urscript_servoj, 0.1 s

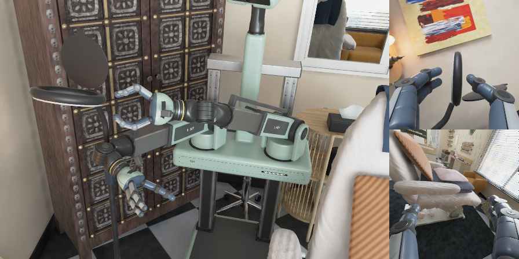R joints 25 97 152 73 -91 -12, 666 -205 1092, 42 86 -29, 89 -33 32, 126, tips 0 -75 146, 12 74 147, -12 74 147. L joints -30 114 171 69 -35 102, 624 -320 1368, 45 -88 15, -34 -1 94, 45, tips 0 32 145, 12 -31 146, -12 -31 146. Torso joints 570. Camera 1454 57 1772, -87 -17 -47, -21 98 3
servoj([0.4433, 1.7014, 0.152, 1.2760, -1.5940, -0.2121]) # right
rq_move(0) # right
set_thumb([0.000, -0.075, 0.146]) # right
set_index([0.012, 0.074, 0.147]) # right
set_middle([-0.012, 0.074, 0.147]) # right
servoj([-0.5321, 1.9922, 0.171, 1.2109, -0.6061, 1.7819]) # left
rq_move(163) # left
set_thumb([0.000, 0.032, 0.145]) # left
set_index([0.012, -0.031, 0.146]) # left
set_middle([-0.012, -0.031, 0.146]) # left
set_torso([0.570])

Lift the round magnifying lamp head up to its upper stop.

servoj([-0.5430, 1.9774, 0.176, 1.2785, -0.5784, 1.7486]) # left
rq_move(162) # left
